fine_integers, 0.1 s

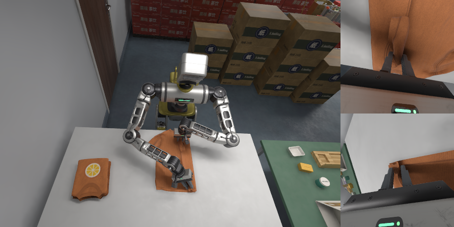R 544 44 828, 37 53 -76, 0 -82 -57, 20. L 230 8 828, -6 0 -100, 0 -100 0, 24. Base. Camera 838 -180 1892, -62 9 -78, 2 99 10
54420,4420,82846,-24925,1543,-4833,2037,22970,769,82820,-31377,54,875,2404,0,0,0

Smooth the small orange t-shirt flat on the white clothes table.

54406,4264,83153,-24909,1543,-4846,2390,23024,599,82947,-31383,48,866,2764,-7,1,0
